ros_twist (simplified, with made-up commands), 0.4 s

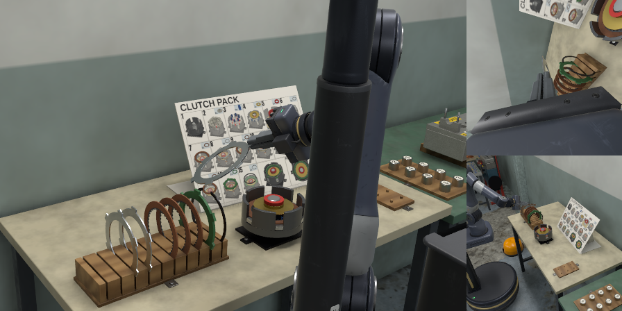R 484 -162 296, 86 29 -43, -26 -48 -84, 2. Base. Camera -461 567 749, 75 -54 -38, -56 -82 5

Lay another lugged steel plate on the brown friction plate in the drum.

twist: {linear: {x: 0.007, y: -0.201, z: -0.138}, angular: {x: 0.39, y: -0.27, z: -0.42}}
gripper: {position: 0.000}
cmd_vel: {linear: {x: 0.000, y: 0.000}, angular: {z: 0.000}}
